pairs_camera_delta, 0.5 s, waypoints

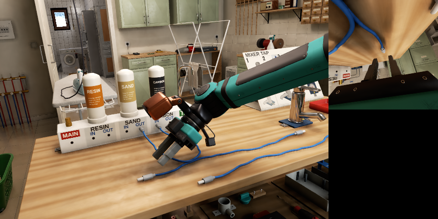R -12 135 701, -68 73 -9, 39 26 -88, 30. Base. Camera 398, -6 -95 -30

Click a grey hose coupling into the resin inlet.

position x=-25 y=+39 z=-1 rotation rx=+0.0 ry=+0.0 rz=-0.1 | base forward=+0 left=+0 turn_left=+0.0
